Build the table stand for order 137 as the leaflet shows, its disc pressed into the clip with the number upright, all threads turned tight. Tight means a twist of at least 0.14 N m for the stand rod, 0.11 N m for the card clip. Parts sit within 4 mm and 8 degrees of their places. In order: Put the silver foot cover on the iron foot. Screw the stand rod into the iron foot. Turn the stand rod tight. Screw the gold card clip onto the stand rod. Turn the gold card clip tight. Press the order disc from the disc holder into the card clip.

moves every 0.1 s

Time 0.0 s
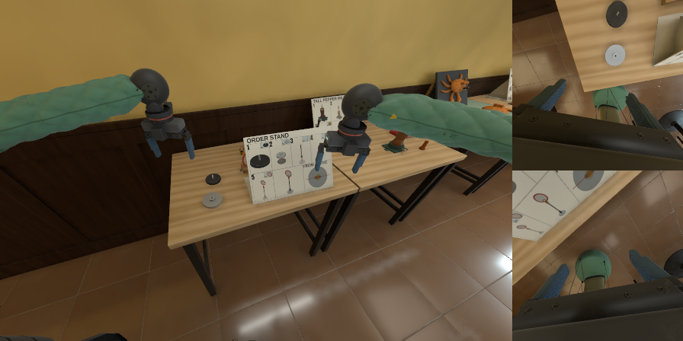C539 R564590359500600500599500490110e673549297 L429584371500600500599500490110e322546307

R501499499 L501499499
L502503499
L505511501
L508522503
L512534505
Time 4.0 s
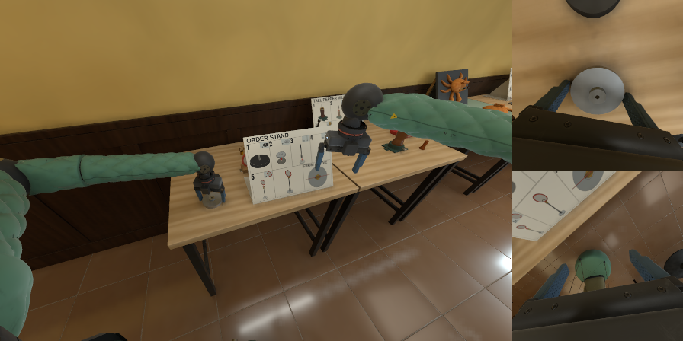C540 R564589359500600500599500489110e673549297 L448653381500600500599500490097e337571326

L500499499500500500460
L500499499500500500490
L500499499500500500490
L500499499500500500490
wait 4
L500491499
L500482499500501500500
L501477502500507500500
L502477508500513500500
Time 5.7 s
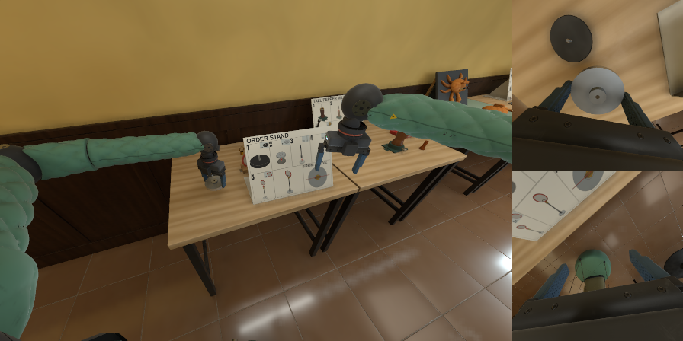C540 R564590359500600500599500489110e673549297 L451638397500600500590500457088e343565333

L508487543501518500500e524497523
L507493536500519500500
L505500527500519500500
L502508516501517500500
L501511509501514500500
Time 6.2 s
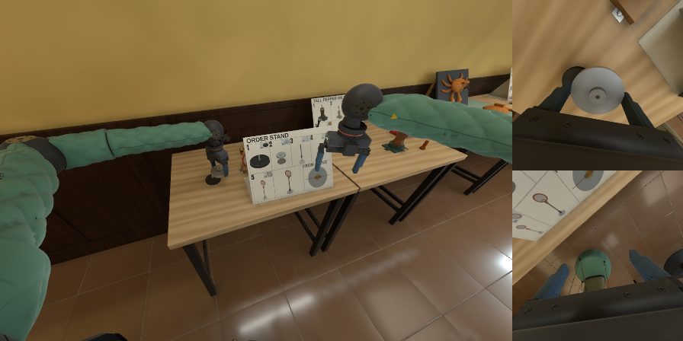C540 R564590358500600500599500489110e673549296 L453636413500600500573500432088e351564341

L500508503501508500500
hold
hold
L500498498500500500500
L499499499
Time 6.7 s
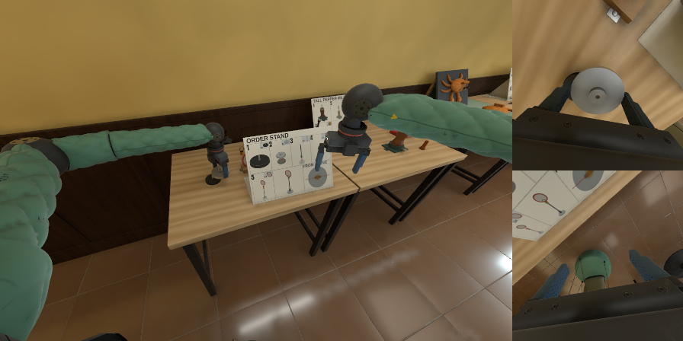C540 R564590358500600500599500489110e673549296 L454639415500600501566500425088e352565341

L494501500
L487505501
L479509502
L475511503e494505494
L477509502e496503496
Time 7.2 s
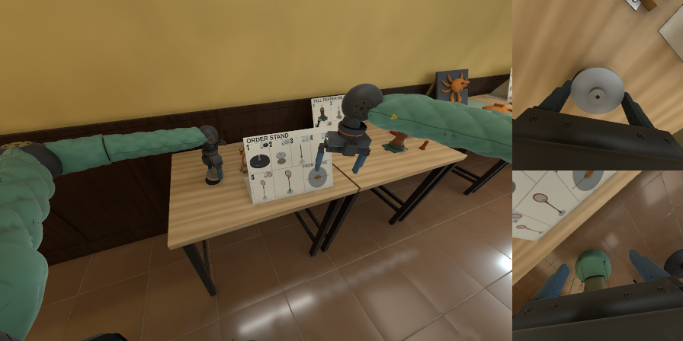C540 R564590358500600500599500489110e673549296 L445644416500600500566500425088e348567338

L483507502e498502498
L491505500
L497503500
L500503499
L501503499
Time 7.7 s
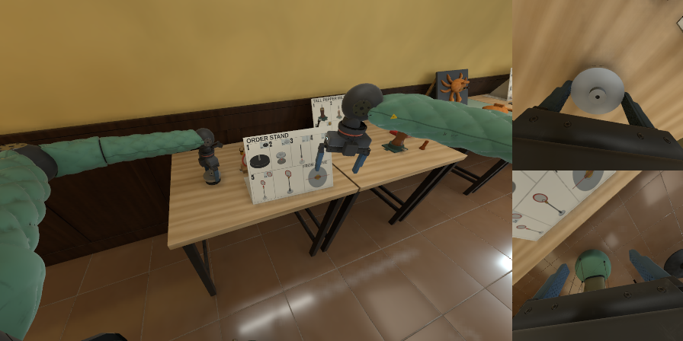C540 R564590358500600500599500489110e673549296 L442647416500600500566500425088e346567336

L501503499
L500502499
hold
L500499499
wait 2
L500504499
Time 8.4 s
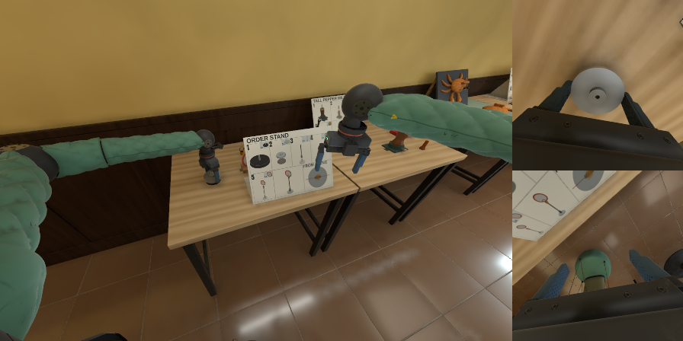C540 R564590358500600500599500489110e673549296 L442648417500600500566500425088e346568336

L500509499
L500510499
L500507499
L500503499
hold
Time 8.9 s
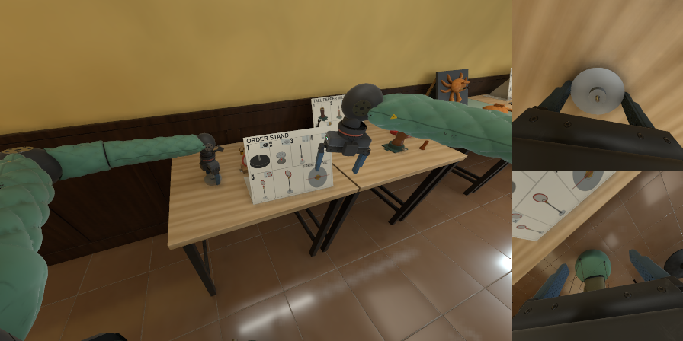C540 R564590358500600500599500489110e673549296 L442652417500600500566500425088e347570336

hold
L500499499500500500522
hold
hold
hold
hold
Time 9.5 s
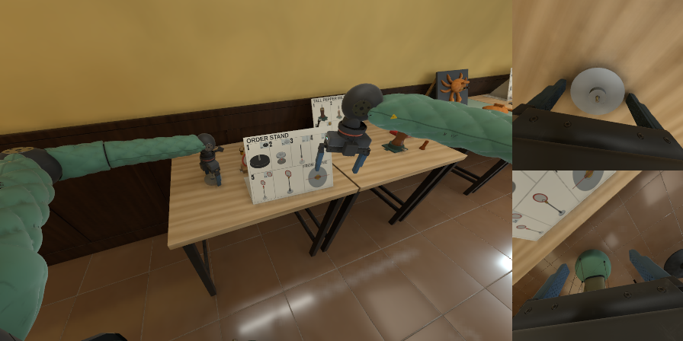C540 R564590358500600500599500489110e673549296 L442653417500600500566500425110e347570336

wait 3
R501496506500500500460 L500491499
R501494515500500500460 L500483499
R502490527500500500460 L500476499500499500500
R502487537500500500460 L499474500500497500500
R503485544501500500460 L493475503500492500500e501492502
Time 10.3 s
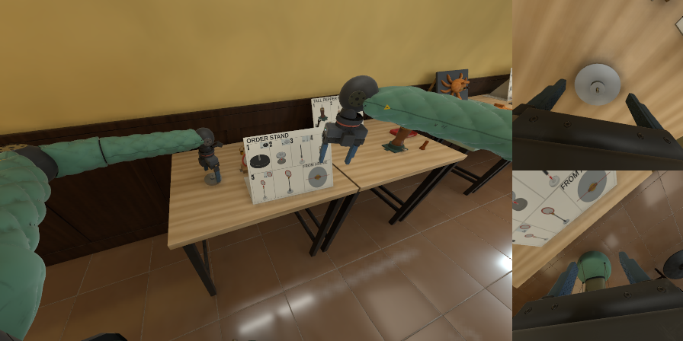C540 R565586369500600499599500489068e670548301 L442644417500600500567500426110e346567336

R503484548501500500477 L485477507500487500500e499492500
R504483551 L474475512500485500500e497492498
R504483551 L465474516500485500500e495492496
R503483550 L460475519500487500500e495492496
R503483550 L459475520500488500500e497493498
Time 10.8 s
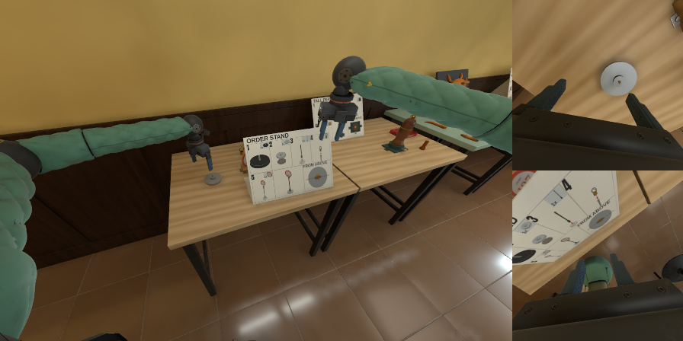C540 R567579395500600499599500490045e661545312 L428633423500600500583500444110e341561332

R504483551e472492529 L457475521500488500500e497493498
R505483551e471490528 L458476521500488500500
R504482550 L458477521500487500500
R504483550 L457478520500486501500
R504484546 L459477520500485501500
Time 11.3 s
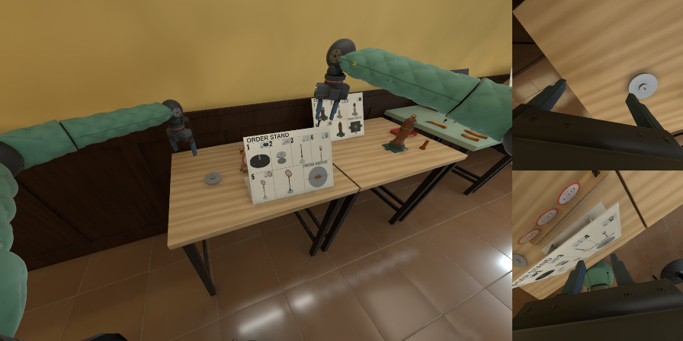C540 R569570421500600499599500489045e648540325 L406621435500600499593499464110e338557327

R504485542 L460476521501485501500
R504488532 L462478519501486500500e505493506
R503492521 L466481516501488500500
R503495510 L474484512500490501500
L482487508500493501500
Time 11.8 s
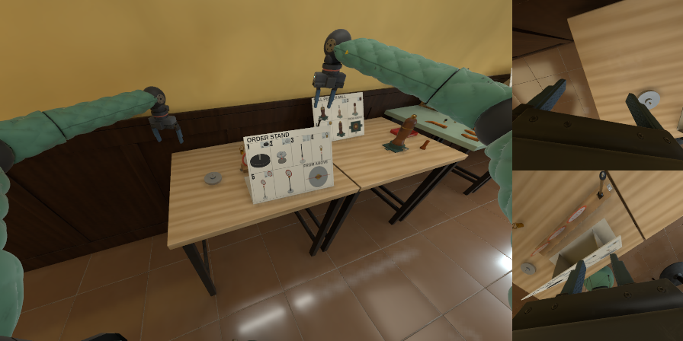C540 R570565436500600500599500489045e639536332 L388611444500600500599500487110e337553326

L492493504
hold
L501499499
hold
hold
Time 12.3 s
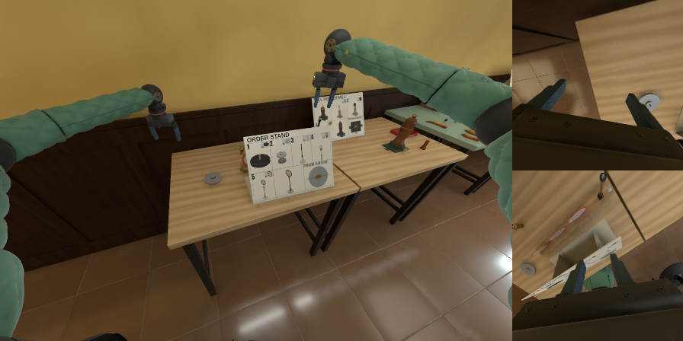C540 R570565436500600500599500489045e639536332 L385610446500600500599500489110e337553327

hold
R501498498
R502497497 L502497498
hold
hold
hold
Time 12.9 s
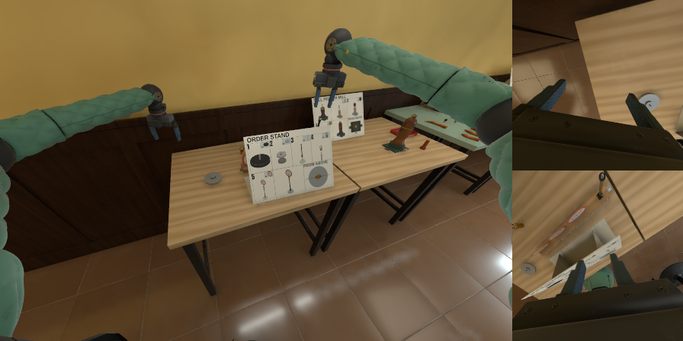C540 R570565436500600500599500489045e639536331 L386610445500600500599500489110e337553327

R503502504
R506507511
R510513520500499500500
R514518527
R517523534500499500500
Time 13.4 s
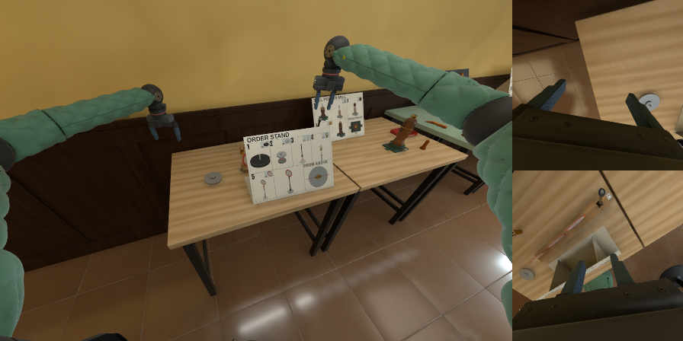C540 R575571446500600500600500490045e635538334 L386610446500600500599500489110e337553327

R517525537
R518525538501499500500
R518525538
R518523536501499500500
R515520531
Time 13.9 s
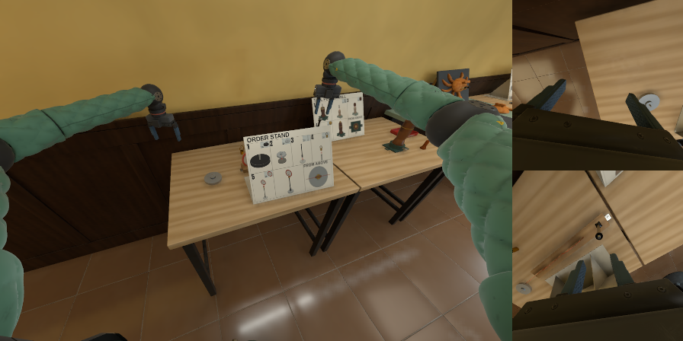C540 R583584465499600499600501492045e622543343 L386610445500600500599500489110e337553326

R512515524501499499500
R509510516
R505504507
hold
hold
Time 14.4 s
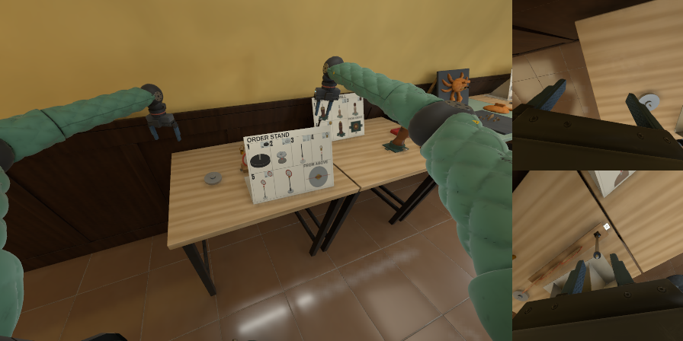C540 R586588471500600500600500493045e614545347 L386610445500600500599500489110e337553326

hold
R500506498
R500514499
R500522499
R500523498501500501500
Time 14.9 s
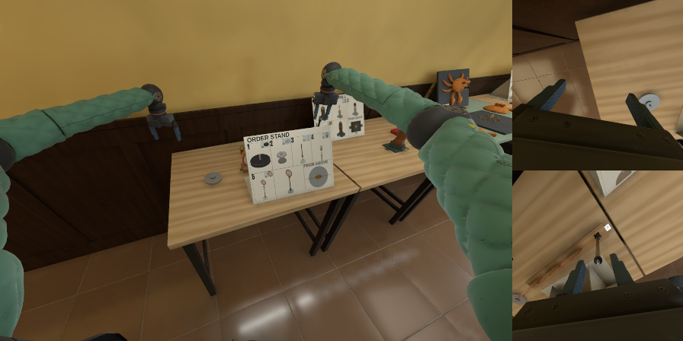C540 R586595472500600500600500493045e614547347 L386610445500600500599500489110e337553326

R501520497
R502514498
R501506498
R500501498
hold
